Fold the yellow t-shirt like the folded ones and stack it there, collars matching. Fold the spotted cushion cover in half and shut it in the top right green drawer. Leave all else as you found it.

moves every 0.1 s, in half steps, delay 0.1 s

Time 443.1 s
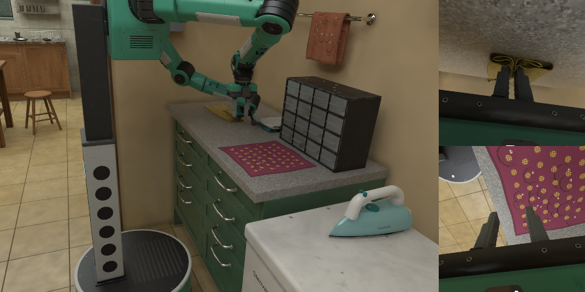C522 R525596576500600500594500534040e538497495 L529638696470565570408500461008e457574671

L509490460495500496500
L511488458494500498500
L512488457494500498500
L512488457495498496500
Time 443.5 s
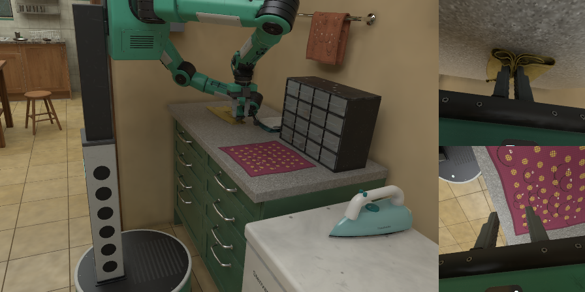C522 R525596576500600500594500534040e538497495 L531636687471567568408500461008e459573667

L512490457495498496500
L511490458496500499500
L508490461496500499500
L509490464497500498500
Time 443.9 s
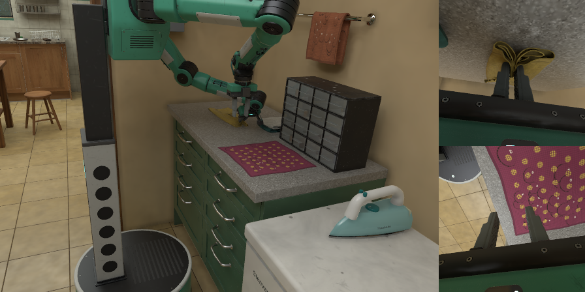C522 R525596576500600500594500534040e538497495 L534634678472570565408500460008e461572662

L507492470497500498500
L505490476494500498500
L500478490489500495500
L496464502483500493500
